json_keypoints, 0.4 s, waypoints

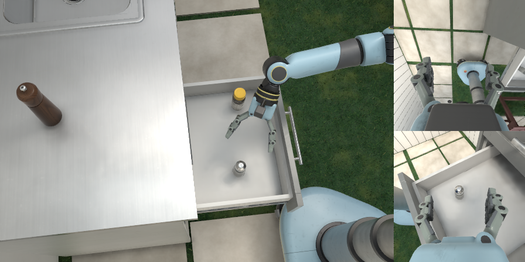R 377 -312 777, 36 66 -66, 88 -47 0, 104. L 612 241 940, 0 0 -100, 0 -100 0, 104. Camera 554 9 1853, -3 -33 -94, -99 11 -1
{"right": {"points": [334.5, -391.5, 856.1, 322.7, -282.7, 777.0, 432.1, -340.9, 777.6]}, "left": {"points": [611.5, 241.0, 1060.5, 611.6, 179.0, 940.5, 611.6, 303.0, 940.5]}}

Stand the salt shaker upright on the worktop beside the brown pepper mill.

{"right": {"points": [335.5, -391.5, 825.3, 323.8, -282.7, 746.2, 433.2, -341.1, 746.9]}, "left": {"points": [612.0, 241.2, 1022.1, 610.8, 179.0, 902.2, 610.8, 303.0, 902.0]}}
